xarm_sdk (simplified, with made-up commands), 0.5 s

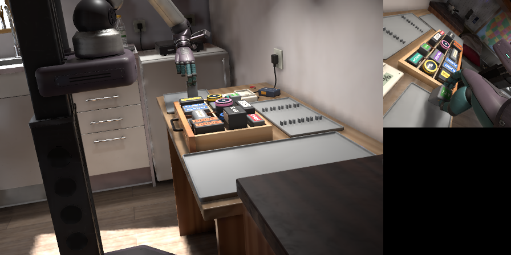R 389 334 878, -1 0 -100, -14 -99 1, 34, tips 15 22 124, 23 71 125, 6 71 125, -10 40 59, -21 40 53. Base. Camera 68 -1181 1195, 19 93 -31, 97 -23 -10
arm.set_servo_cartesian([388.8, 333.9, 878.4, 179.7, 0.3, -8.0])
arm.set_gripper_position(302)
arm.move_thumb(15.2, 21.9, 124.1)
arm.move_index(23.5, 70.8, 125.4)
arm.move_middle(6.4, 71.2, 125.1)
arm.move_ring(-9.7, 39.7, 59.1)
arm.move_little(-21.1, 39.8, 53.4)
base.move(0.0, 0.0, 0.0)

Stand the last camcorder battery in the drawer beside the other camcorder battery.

arm.set_servo_cartesian([439.7, 243.7, 931.2, 179.6, 0.1, 32.4])
arm.set_gripper_position(171)
arm.move_thumb(16.2, 37.8, 120.3)
arm.move_index(22.7, 62.6, 123.9)
arm.move_middle(6.0, 64.1, 122.7)
arm.move_ring(-9.7, 40.8, 57.0)
arm.move_little(-21.2, 40.8, 51.4)
base.move(0.0, 0.1, 0.0)
